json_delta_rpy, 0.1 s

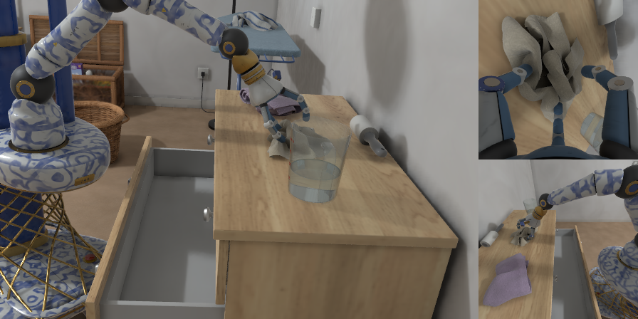R 632 390 362, 51 35 -79, 85 -36 39, 87, tips 0 -54 147, 42 24 146, -45 26 147. Camera 1305 -569 781, -60 69 -41, 73 68 7

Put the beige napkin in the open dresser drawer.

{"arm": {"position": {"x": 0.3, "y": 0.8, "z": 0.0}, "grip": 0.56, "thumb": {"thumb_x": 0.0, "thumb_y": 2.3, "thumb_z": 0.0}, "middle": {"middle_x": 1.1, "middle_y": -0.6, "middle_z": 0.0}}}
